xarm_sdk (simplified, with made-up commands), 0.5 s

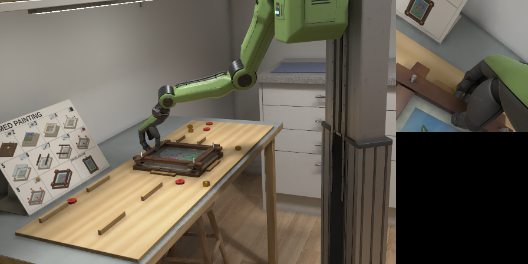R 523 -368 59, -9 6 -99, 78 -62 -11, 19, tips 13 27 124, 24 60 125, 6 61 125, -10 43 56. Base. Camera 605 1339 648, -15 -94 -30, -98 18 -7
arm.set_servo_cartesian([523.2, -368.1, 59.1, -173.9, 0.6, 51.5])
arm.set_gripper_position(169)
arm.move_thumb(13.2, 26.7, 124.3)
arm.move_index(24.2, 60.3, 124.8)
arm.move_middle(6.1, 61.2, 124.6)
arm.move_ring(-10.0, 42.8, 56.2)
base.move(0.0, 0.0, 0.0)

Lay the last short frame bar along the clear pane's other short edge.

arm.set_servo_cartesian([523.0, -368.3, 58.0, -173.8, 0.7, 51.4])
arm.set_gripper_position(198)
arm.move_thumb(13.3, 24.2, 124.4)
arm.move_index(24.1, 62.6, 125.0)
arm.move_middle(6.3, 63.3, 124.6)
arm.move_ring(-10.0, 42.8, 56.1)
base.move(-0.3, 0.0, 0.0)
